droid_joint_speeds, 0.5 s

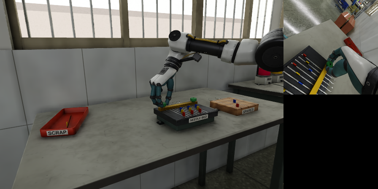R joints 23 25 79 57 -88 -65, 492 -310 76, -1 0 -100, 44 90 -1, 18, tips 15 30 124, 23 62 125, 6 64 125, -10 43 56, -22 42 51. Torso joints 435. Base. Camera 238 292 267, 49 -84 -23, -87 -49 -4

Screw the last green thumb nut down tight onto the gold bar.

[-0.43, -0.36, 0.53, -1.44, 0.55, 2.07, 0.97, 0.000, 0.000, 0.000, 0.000, 0.000, 0.000, 0.000, 0.000, 0.000, 0.000, 0.000, 0.000, 0.000, 0.000, 0.000, 0.000, 0.000, 0.000, 0.000]
